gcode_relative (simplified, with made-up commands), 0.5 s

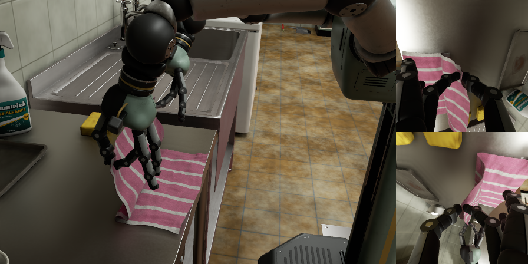R 602 347 143, 28 62 -73, -95 7 -30, 0, tips 0 -9 146, 23 78 145, 0 8 148, -23 77 145. L 608 617 143, 30 -1 -95, 95 -7 30, 0, tips 0 7 146, 23 -87 142, 0 -10 148, -23 -78 145. Camera 381 1247 529, 11 -89 -45, -99 -14 4

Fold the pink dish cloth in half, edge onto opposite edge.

T1 G91 G1 X-18.4 Y1.2 Z44.9
T2 G91 G1 X-18.8 Y1.5 Z44.6 A0.7 B2.9 C0.0 S0.0
